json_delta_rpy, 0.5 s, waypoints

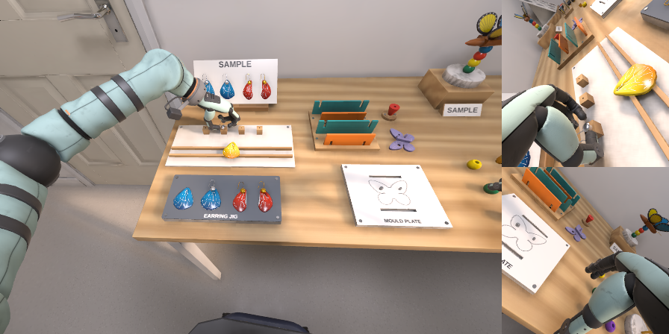R 418 -373 92, 0 0 -100, 100 0 0, 81, tips 13 -10 103, 18 89 104, 3 90 105. L 633 165 21, 0 0 -100, -36 93 0, 10, tips 14 -23 90, 14 -56 91, 6 -36 63. Base. Head 9 38. Camera 223 12 426, 57 12 -81, 14 -99 -4

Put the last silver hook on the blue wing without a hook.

{"right": {"position": {"x": 0.0, "y": 0.0, "z": -0.1}}, "left": {"position": {"x": 0.2, "y": 0.0, "z": 0.5}, "grip": 0.07, "thumb": {"thumb_x": -0.1, "thumb_y": 0.2, "thumb_z": 0.4}, "index": {"index_x": 0.4, "index_y": 8.7, "index_z": 0.2}, "middle": {"middle_x": 0.0, "middle_y": 0.0, "middle_z": 0.1}}, "head": {"pan": -0.1, "tilt": 0.0}}
